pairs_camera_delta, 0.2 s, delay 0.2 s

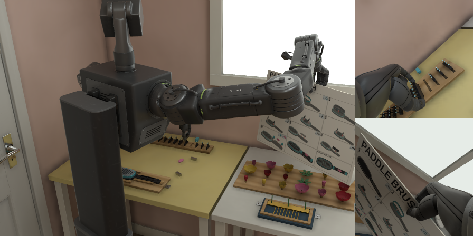R 474 -102 1380, 4 92 40, 68 -32 66, 0, tips 12 30 105, 16 42 105, 4 41 103, -11 38 102, -23 41 92. L 47 89 1983, 4 92 40, -41 38 -83, 27, tips 13 -12 104, 12 -65 105, 5 -38 52, -9 -35 48, -18 -35 43. Base. Camera 1758, -4 -92 -40

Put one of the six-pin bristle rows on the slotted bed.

R: position x=-1 y=-1 z=-1 rotation rx=+0.0 ry=+0.1 rz=-0.1 thumb thumb_x=+0 thumb_y=+15 thumb_z=-5 index index_x=+0 index_y=-10 index_z=-4 middle middle_x=+0 middle_y=-2 middle_z=-1 ring ring_x=+1 ring_y=-3 ring_z=-1 little little_x=+0 little_y=+0 little_z=+0 | L: position x=-85 y=+28 z=-71 rotation rx=-0.1 ry=+0.0 rz=+0.1 grip=-15 thumb thumb_x=+1 thumb_y=-16 thumb_z=-3 index index_x=+2 index_y=+17 index_z=-3 middle middle_x=+0 middle_y=+0 middle_z=+0 ring ring_x=+0 ring_y=+0 ring_z=+0 little little_x=+0 little_y=+0 little_z=+0 | base forward=+0 left=+0 turn_left=+0.0
